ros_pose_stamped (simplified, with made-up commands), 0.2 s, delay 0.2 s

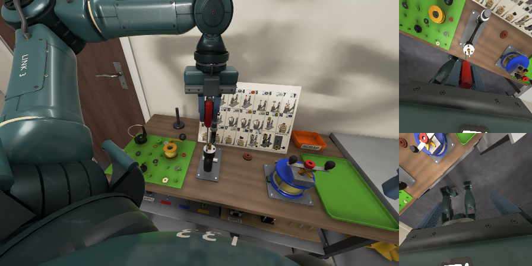R 317 -154 317, 0 0 -100, 0 -100 0, 110. L 359 218 278, 0 0 -100, 59 -80 0, 23. Base. Head 37 40. Camera 97 51 481, 61 46 -64, 60 -80 0
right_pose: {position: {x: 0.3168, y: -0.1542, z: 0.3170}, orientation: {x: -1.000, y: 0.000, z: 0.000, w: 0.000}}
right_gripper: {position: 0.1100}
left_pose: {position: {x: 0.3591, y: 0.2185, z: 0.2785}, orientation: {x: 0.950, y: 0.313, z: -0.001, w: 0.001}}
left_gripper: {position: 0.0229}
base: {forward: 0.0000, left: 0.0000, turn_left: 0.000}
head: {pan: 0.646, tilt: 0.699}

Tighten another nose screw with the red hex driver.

right_pose: {position: {x: 0.3171, y: -0.1540, z: 0.3168}, orientation: {x: -1.000, y: 0.000, z: 0.000, w: 0.000}}
left_pose: {position: {x: 0.3592, y: 0.2193, z: 0.2764}, orientation: {x: 0.992, y: -0.123, z: 0.004, w: 0.002}}
left_gripper: {position: 0.0004}
base: {forward: 0.0001, left: -0.0002, turn_left: 0.000}
head: {pan: 0.643, tilt: 0.700}
